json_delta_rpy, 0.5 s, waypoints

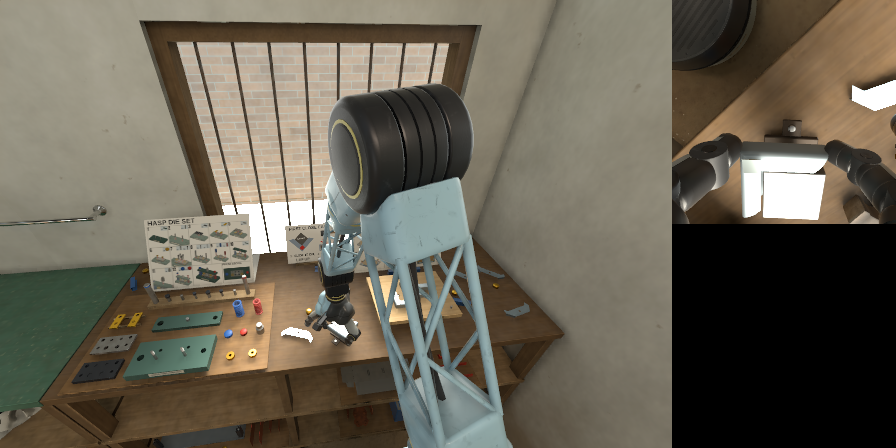R 523 77 82, 1 -1 -100, 76 65 0, 71, tips 0 -48 176, 30 98 175, 0 46 178, -30 99 175. Base. Head -12 33. Camera 27 185 838, 82 -18 -55, -21 -98 0

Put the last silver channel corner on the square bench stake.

{"arm": {"position": {"x": 22.6, "y": -2.4, "z": -0.3}, "rotation": {"roll": -0.3, "pitch": -0.5, "yaw": -0.3}, "grip": 0.37, "thumb": {"thumb_x": 0.0, "thumb_y": 8.8, "thumb_z": -1.0}, "index": {"index_x": 0.0, "index_y": -0.3, "index_z": 0.1}, "middle": {"middle_x": 0.0, "middle_y": -12.2, "middle_z": -1.9}, "ring": {"ring_x": 0.0, "ring_y": -0.3, "ring_z": 0.3}}, "base": {"forward": 0.2, "left": 0.0, "turn_left": 0.0}}
